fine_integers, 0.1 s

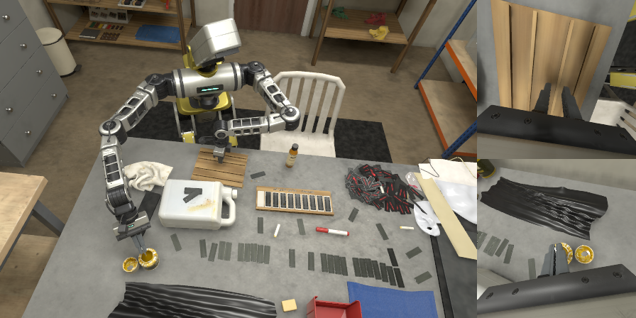R 696 -362 842, 60 14 -79, 22 -98 0, 1. L 305 6 735, 0 0 -100, -90 45 0, 22. Base. Camera 1096 -170 1848, -56 18 -81, 25 97 4
69620,-36166,84210,-28868,-3204,-9895,138,30529,561,73529,16531,-26704,-44,2237,0,0,0

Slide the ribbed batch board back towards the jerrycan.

69620,-36163,84204,-28869,-3204,-9893,22,30495,544,74829,16553,-26700,-51,2237,-16,0,1
